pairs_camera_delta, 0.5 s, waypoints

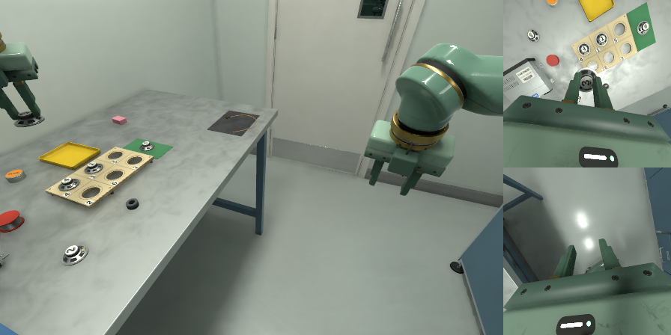R 260 29 466, 13 64 76, 86 31 -41, 44. L -452 -113 492, -12 65 75, 88 -27 38, 24. Base. Camera 460, 0 -81 -59

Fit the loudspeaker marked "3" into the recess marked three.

R: position x=+0 y=+0 z=-1 | L: position x=-1 y=+0 z=-1 grip=-11 | base forward=+51 left=-10 turn_left=+0.0
